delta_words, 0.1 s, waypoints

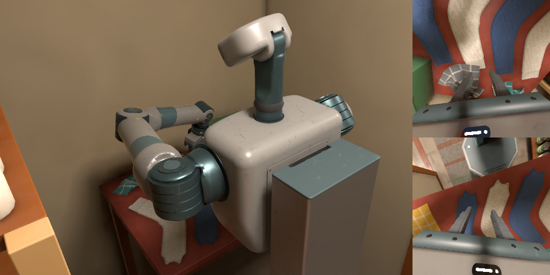R 107 864 1113, 0 100 0, -99 0 -14, 58. L -113 861 1283, -21 97 15, -58 0 -81, 50. Base. Camera 980, -4 50 86, 100 7 0

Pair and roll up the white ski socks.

R left 26 down 14 near 27 tipaway 0 close 1 L right 11 down 13 away 3 tipaway 0 B500500500
